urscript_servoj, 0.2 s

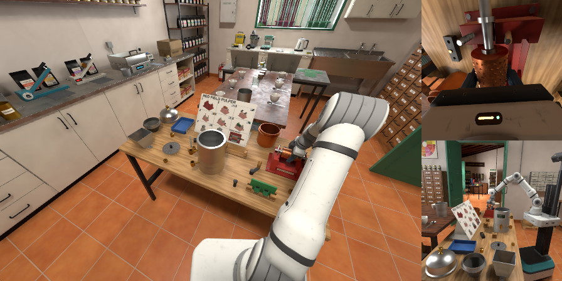R joints 33 38 97 17 36 -113, 588 -296 94, 24 5 -97, -90 39 -20, 59. Torso joints 480. Base. Camera 8 152 719, 75 2 -66, 2 -100 0
servoj([0.5742, 0.6581, 1.6904, 0.2943, 0.6359, -1.9725])
rq_move(119)
set_torso([0.480])
set_base([0.000, 0.000, 0.0000])

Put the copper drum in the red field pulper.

servoj([0.5749, 0.6693, 1.6979, 0.3018, 0.6161, -1.9834])
rq_move(142)
